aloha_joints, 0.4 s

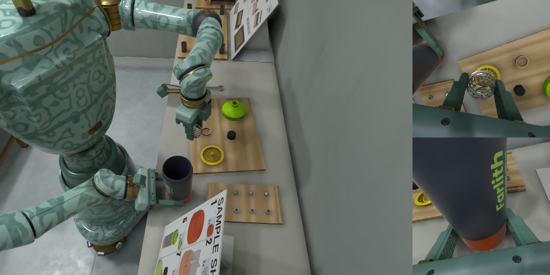R joints 79 38 -110 112 -10 -45 -69, 521 -28 21, 70 61 -37, 65 -76 -1, 69. L joints 94 28 -79 99 131 -124 -62, 488 109 145, 1 1 -100, -8 100 1, 40. Torso joints 303. Base. Camera 791 -320 781, -32 53 -79, 84 55 2
[1.648, 0.495, -1.377, 1.725, 2.278, -2.167, -1.090, 0.37, 1.374, 0.656, -1.928, 1.952, -0.170, -0.787, -1.196, 0.63, 0.303, 0.000, 0.000, 0.000]

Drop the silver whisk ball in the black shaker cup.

[1.826, 0.243, -1.455, 1.453, 2.382, -2.134, -0.813, 0.33, 1.379, 0.654, -1.933, 1.951, -0.160, -0.782, -1.199, 0.54, 0.303, 0.000, 0.000, 0.000]
